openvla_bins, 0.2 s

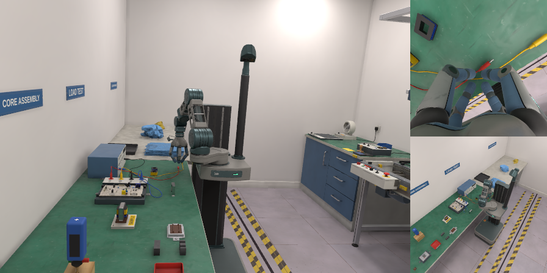R -178 160 2035, -5 99 9, 98 3 17, 23, tips 0 -22 157, 21 0 157, 0 21 157, -22 0 158. Base. Camera 607, 6 -98 -18

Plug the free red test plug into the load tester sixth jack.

128 128 129 128 129 128 38 128 128 128 128 128 128 128 128 128 128 128 128 128 128 128
